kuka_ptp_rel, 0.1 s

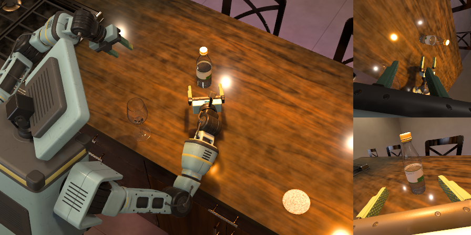R joints 53 30 -17 82 -101 40 -40, 688 -246 1038, 78 59 -18, 60 -80 0, 110. L joints 111 17 -57 90 -104 97 -73, 536 13 1257, 42 -34 -84, 49 -69 53, 59. Torso joints 476. Camera -327 -913 2600, 44 36 -82, 56 -83 -6

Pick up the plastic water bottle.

R: PTP_REL {A1 1.20, A2 -1.91, A3 -0.71, A4 -2.92, A5 -0.37, A6 -1.42, A7 -1.39}
L: PTP_REL {A1 0.51, A2 -0.51, A3 -1.15, A4 -0.47, A5 -1.01, A6 0.26, A7 -1.38}
L: GRIP(55.0)
